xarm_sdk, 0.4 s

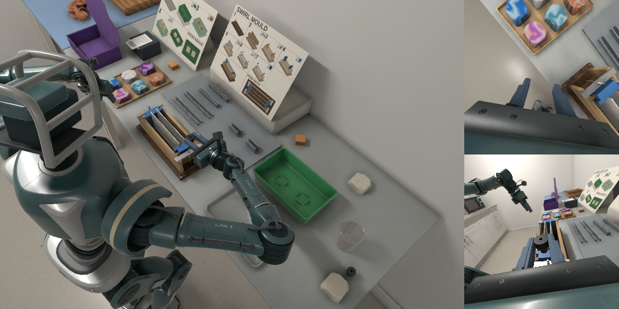R 400 -63 188, 18 97 -16, 98 -18 0, 25. L 391 364 146, 32 13 -94, 37 -93 -1, 45. Base. Camera -129 -602 1087, 49 34 -80, 58 -82 1
right.set_servo_cartesian([400.0, -63.2, 188.1, 178.6, -80.9, 81.2])
right.set_gripper_position(195)
left.set_servo_cartesian([390.9, 364.3, 146.3, -179.7, -20.1, 21.5])
left.set_gripper_position(349)
base.move(0.0, 0.0, 0.0)

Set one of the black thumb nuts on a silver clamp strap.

right.set_servo_cartesian([400.3, -63.2, 188.2, 178.7, -80.8, 81.1])
right.set_gripper_position(2)
left.set_servo_cartesian([391.1, 364.4, 146.1, -179.7, -20.1, 21.5])
base.move(7.1, 41.8, -4.3)
